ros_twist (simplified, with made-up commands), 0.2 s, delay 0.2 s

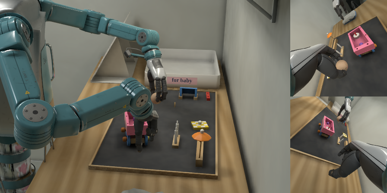R 434 -279 132, 0 0 -100, 57 82 0, 39, tips 15 9 124, 15 84 126, 6 44 74. L 525 94 131, 1 0 -100, -32 95 0, 35, tips 15 -21 124, 24 -71 126, 7 -71 125. Base. Camera 251 -1559 791, 13 92 -37, 99 -13 1

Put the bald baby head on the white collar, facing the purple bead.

right_twist: {linear: {x: 0.000, y: 0.000, z: 0.000}, angular: {x: 0.00, y: 0.00, z: 0.00}}
right_gripper: {position: 0.040}
right_thumb: {thumb_x: 0.000, thumb_y: 0.000, thumb_z: 0.000}
right_index: {index_x: 0.000, index_y: 0.000, index_z: 0.000}
right_middle: {middle_x: 0.000, middle_y: 0.000, middle_z: 0.000}
left_twist: {linear: {x: -0.101, y: -0.167, z: 0.039}, angular: {x: 0.01, y: -0.01, z: -0.68}}
left_gripper: {position: 0.021}
left_thumb: {thumb_x: 0.000, thumb_y: 0.000, thumb_z: 0.000}
left_index: {index_x: 0.000, index_y: 0.000, index_z: 0.000}
left_middle: {middle_x: 0.000, middle_y: 0.000, middle_z: 0.000}
cmd_vel: {linear: {x: 0.000, y: 0.000}, angular: {z: 0.00}}
